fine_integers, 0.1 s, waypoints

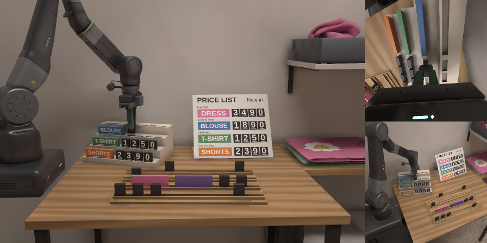R 409 205 928, 0 0 -100, 32 95 0, 11. Base. Camera 573 -1167 1225, 2 98 -20, 100 -3 -1
40919,20484,92820,-5031,-30989,-31,1074,0,0,0

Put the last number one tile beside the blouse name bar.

41044,20368,92546,-5075,-30989,-69,0,17,-24,-12
